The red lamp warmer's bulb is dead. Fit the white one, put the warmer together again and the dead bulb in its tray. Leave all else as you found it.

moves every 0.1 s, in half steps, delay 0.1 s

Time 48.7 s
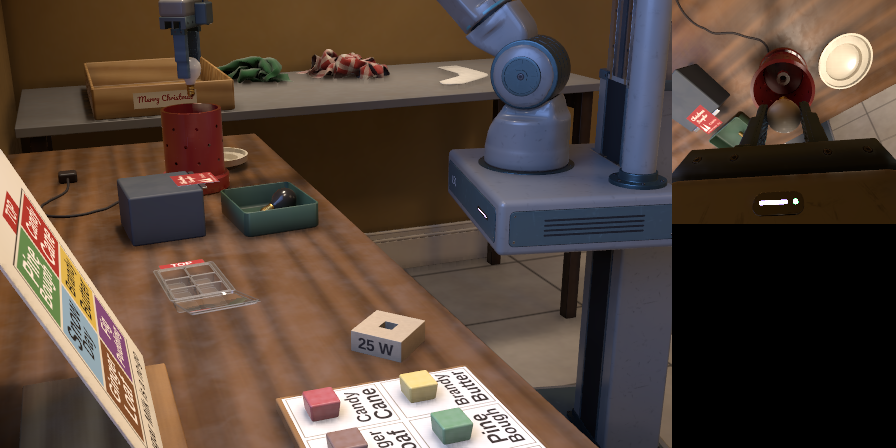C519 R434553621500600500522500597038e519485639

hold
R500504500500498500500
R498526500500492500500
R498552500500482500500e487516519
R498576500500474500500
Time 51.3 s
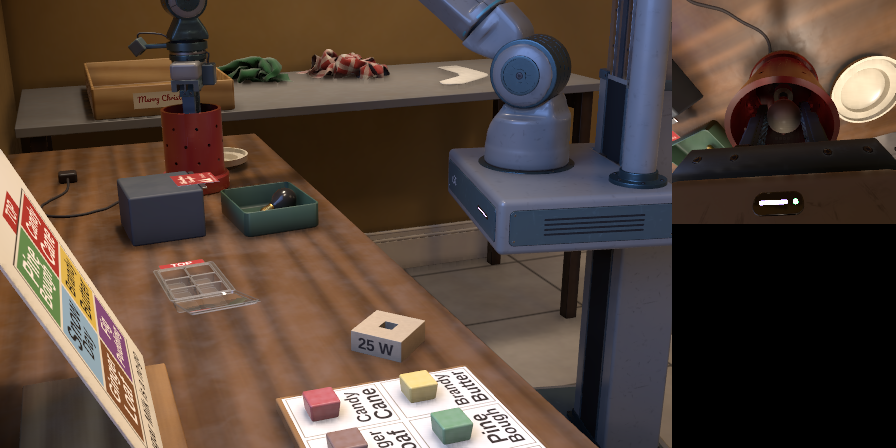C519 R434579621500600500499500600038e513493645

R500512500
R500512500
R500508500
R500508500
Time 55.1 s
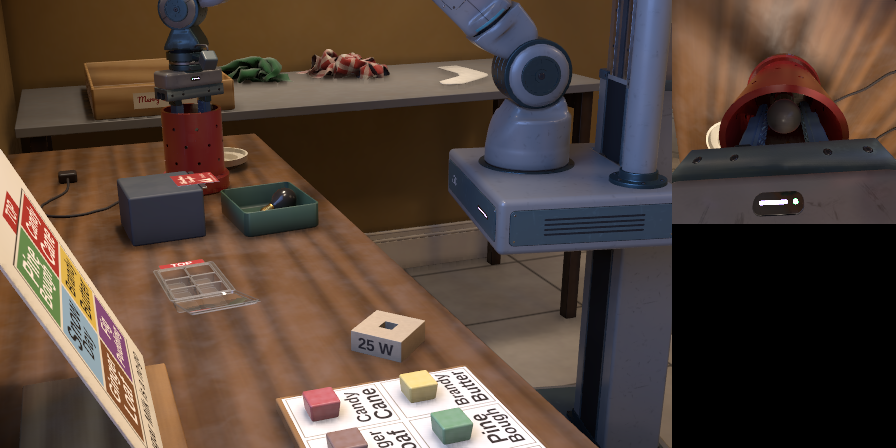C519 R433583621500600500417500445038e512487610

R500504500500602498500
R500504500502602498500
R500504500502604500500
R500504500502604500500
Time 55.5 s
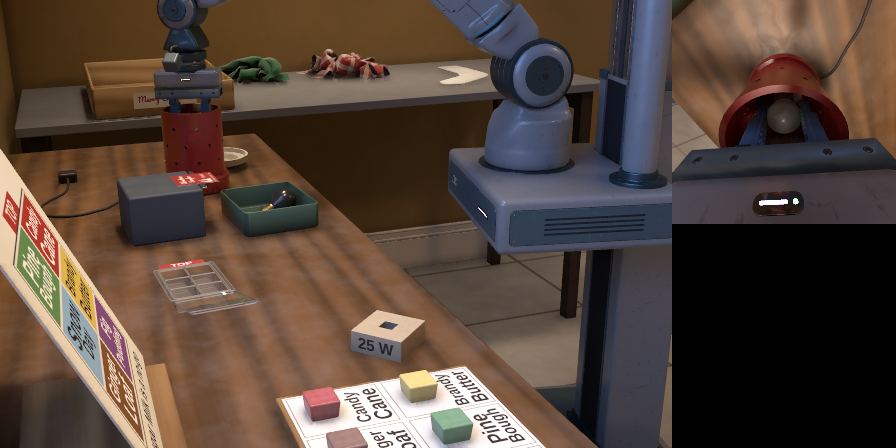C519 R433583621500600500401500512038e511488604

R502504500500602500500
R502504500500602500500
R502502500502602498500
R502504500502602498500
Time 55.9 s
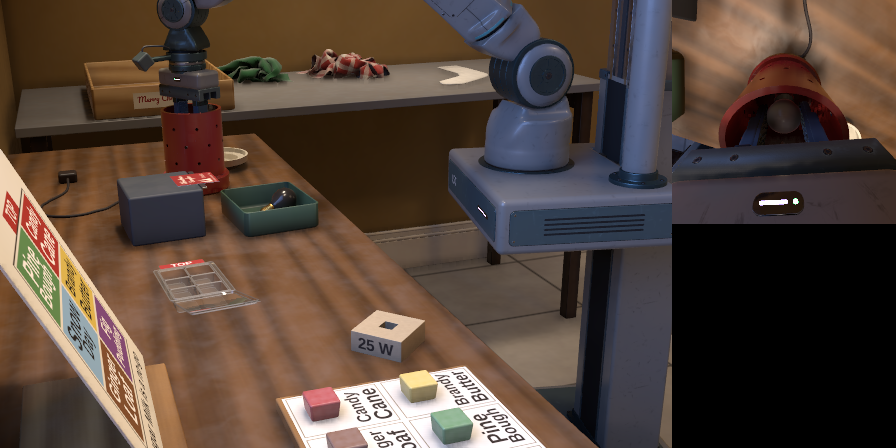C519 R433583621499600500432500574038e511490599

R502504500502602498500
R502502500502602500500
R502502500502588500500
R502502500502552500500
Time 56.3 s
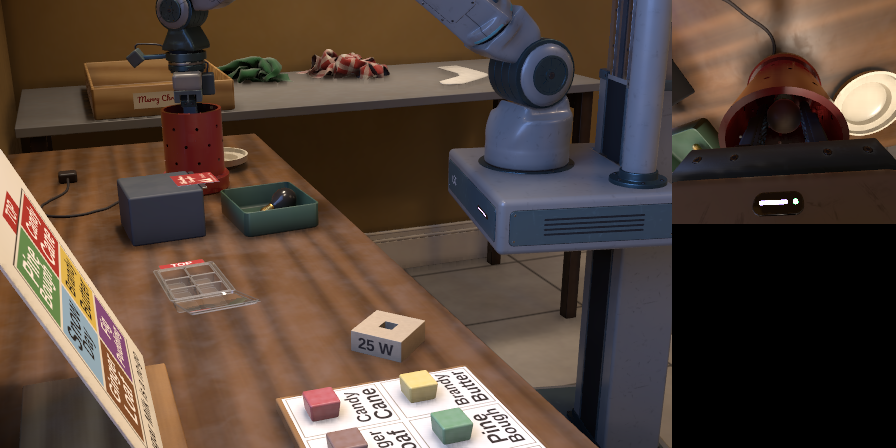C519 R433583621500600500496500600038e510492593

hold
hold
R502502500500500500512
hold
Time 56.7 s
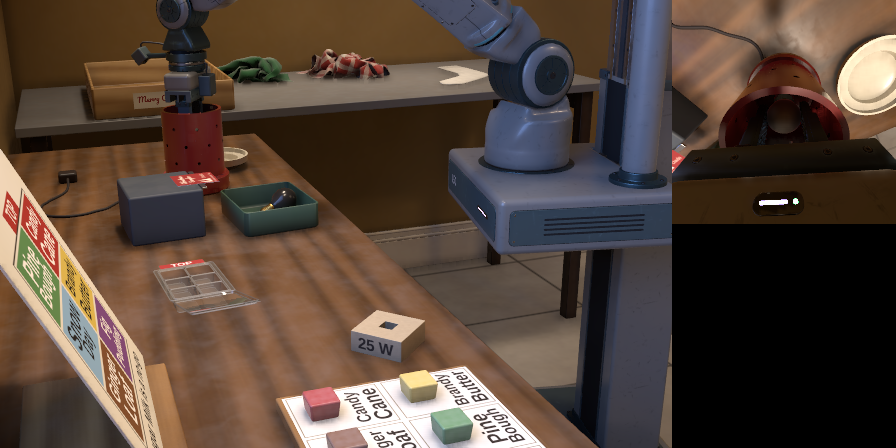C519 R433583621500600500519500598038e510493591

hold
hold
R500500500500496500500
R500500500500462500500
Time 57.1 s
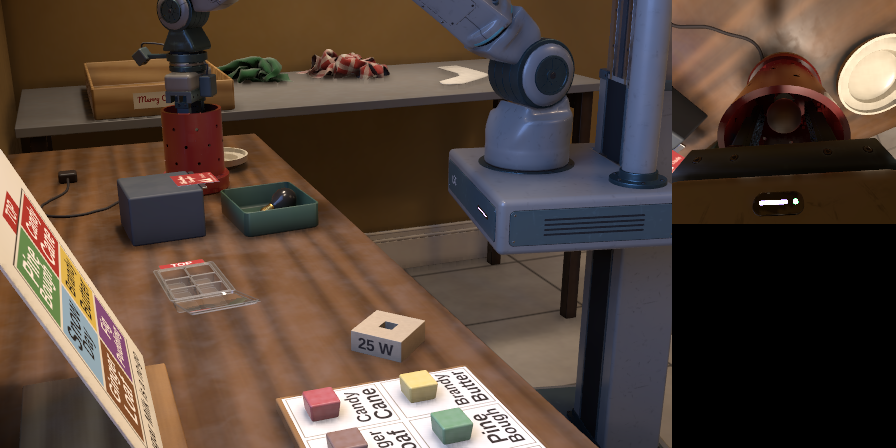C519 R433583621500600500519500598050e510493591

R500500500500418500500
R500498500500390500500
R500500500500382500500
R498498500498380500500
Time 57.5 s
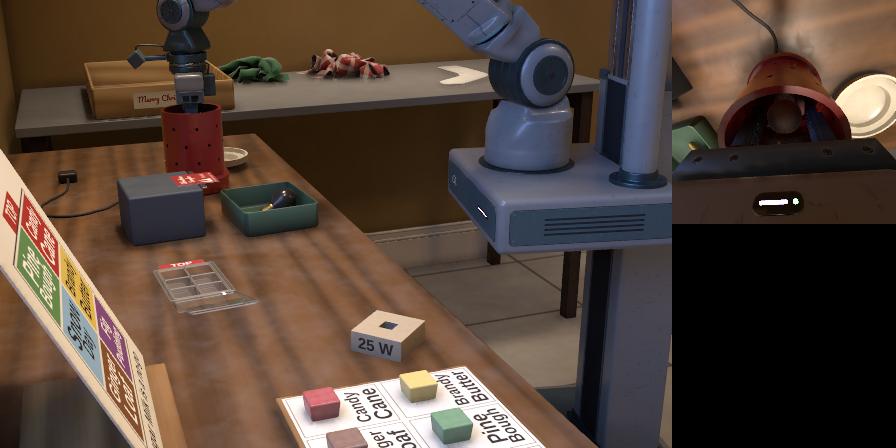C519 R433583620500600500474500596050e510491594

R500500500498380500500
R500500500498380500500
R500500500500380500500
R500500500500380500500
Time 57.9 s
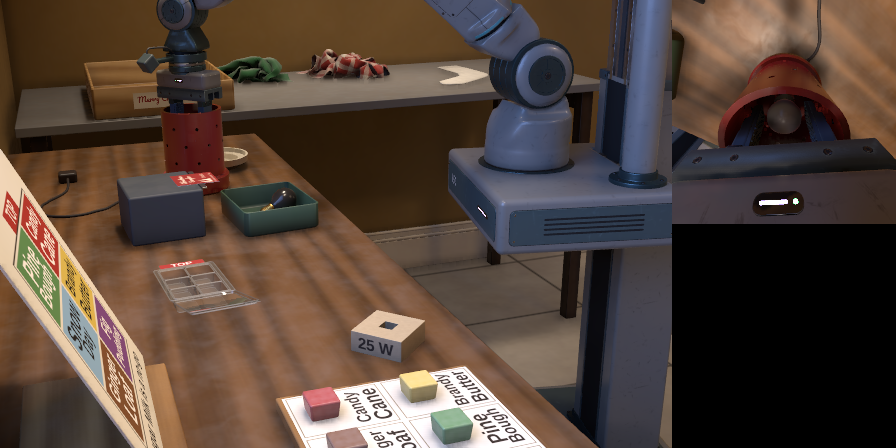C519 R433583621500600500411500546050e511489601

R500500500498380500500
R500498500498380500500
R500498502498382500500
R500500500500382500500
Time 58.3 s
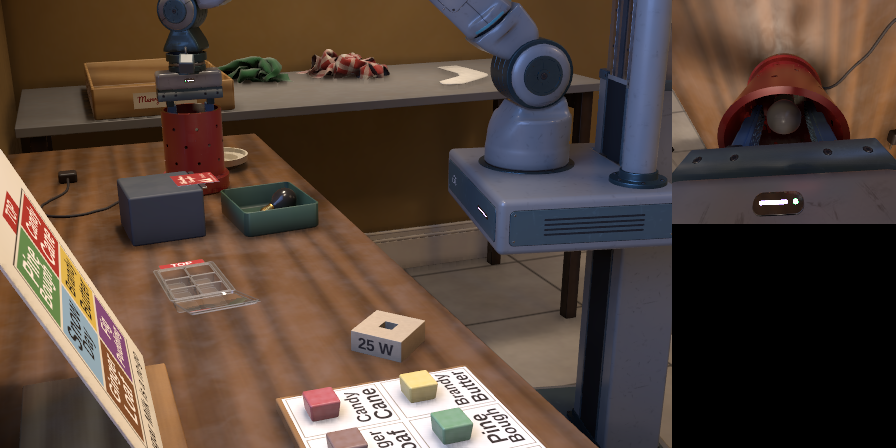C519 R433583621500600500406500465050e511487608

R500500500500380500500
R500500500498380500500
R500500500498380500500
R500500500498380500500
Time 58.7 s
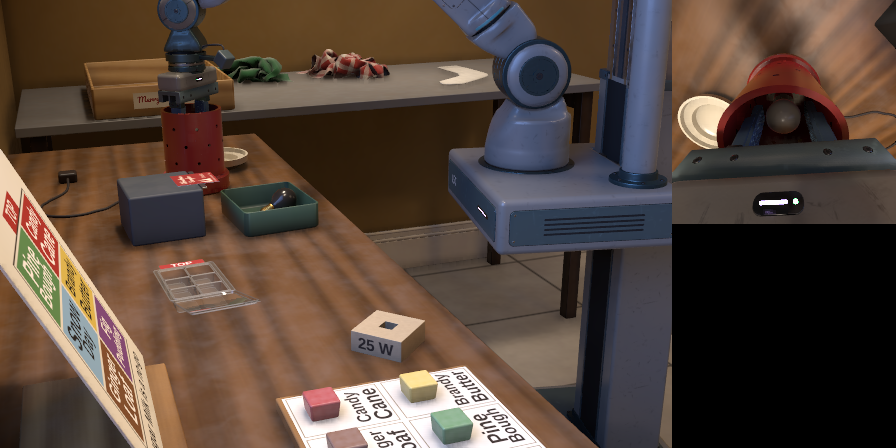C519 R433583621500600500462500407050e512487615

R500500500498380502500
R500500502498382502500
R500500502500382502500
R500500500500380500500
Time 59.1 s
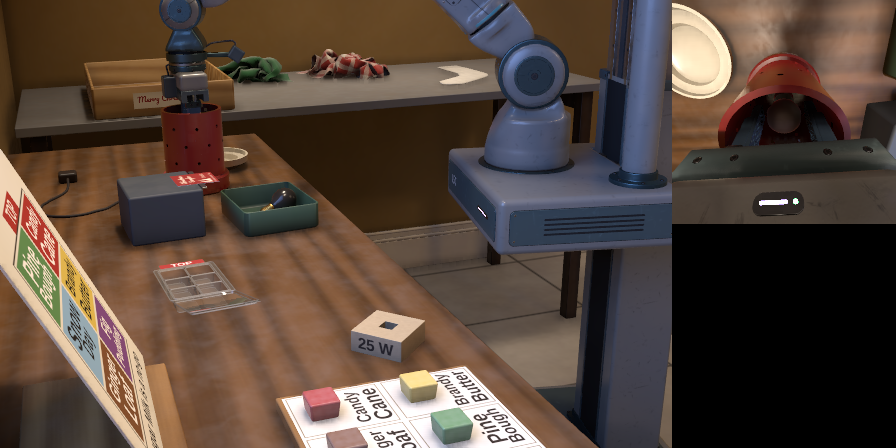C519 R433583621500600500542500409050e512487622

R500500498500380500500
R500500500500380500500
R502498500500380500500
R502498502498382500500
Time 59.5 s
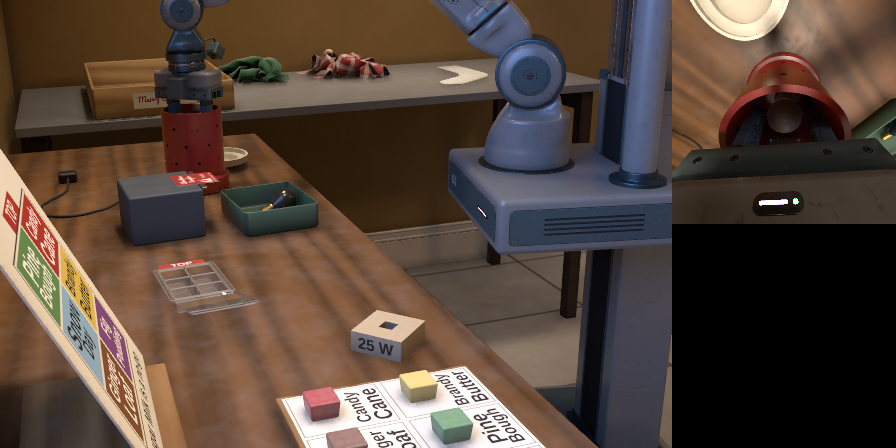C519 R433583621500600500595500470050e512488628

R500500500498382500500
R498500500498380502500
R500500500498380502500
R500498502498380502500
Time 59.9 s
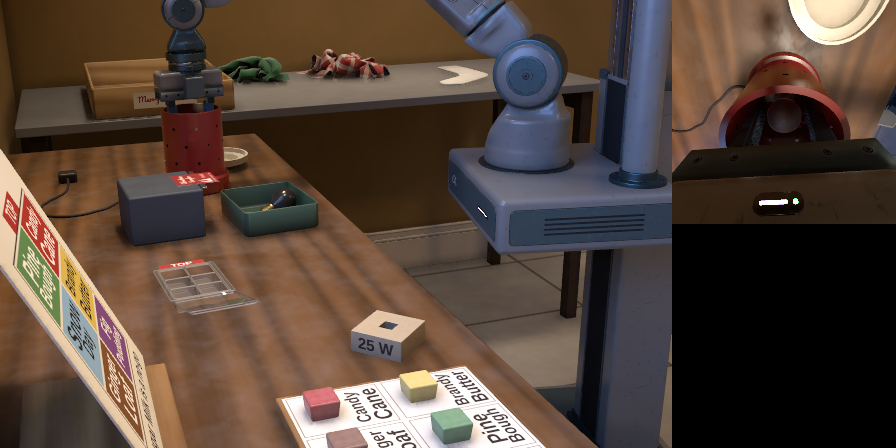C519 R433583621500600500587500550050e512490635

R500500500500380500500
R500500498500380502500
R500500500500384502500
R502500502500418500500
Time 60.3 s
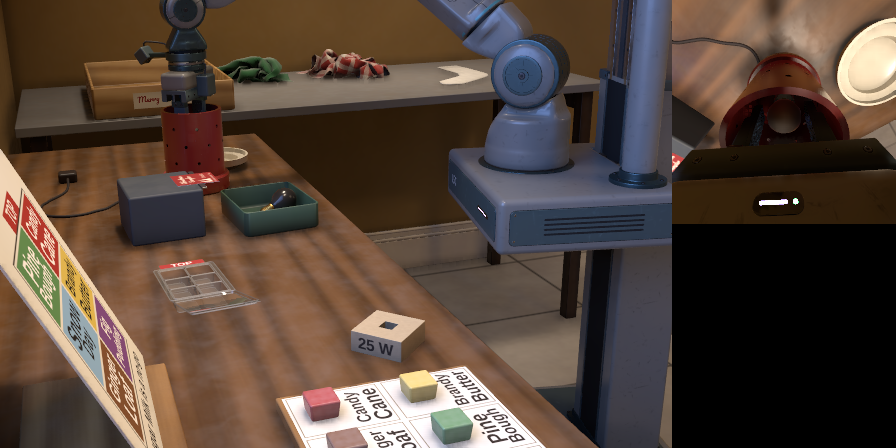C519 R433583621500600500521500598050e512493641

R500500500500462500500
hold
R500498500498500500484
R500500500
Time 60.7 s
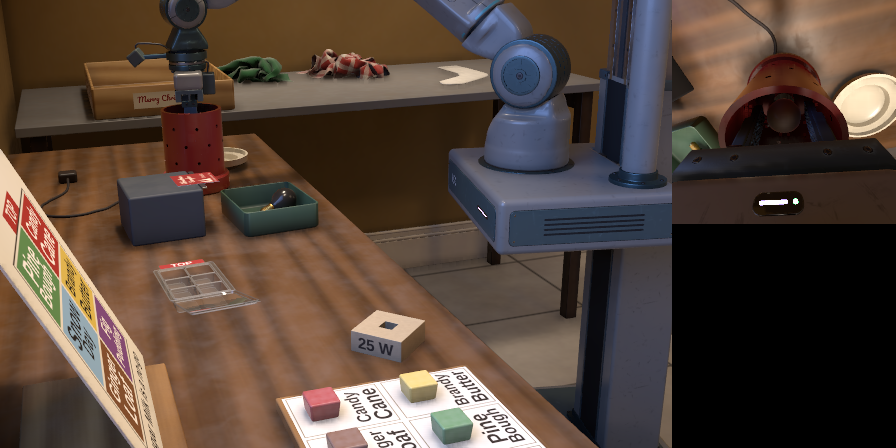C519 R433583621500600500485500599050e512494644

hold
hold
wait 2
R500502500500516500500
R500504500500552500500
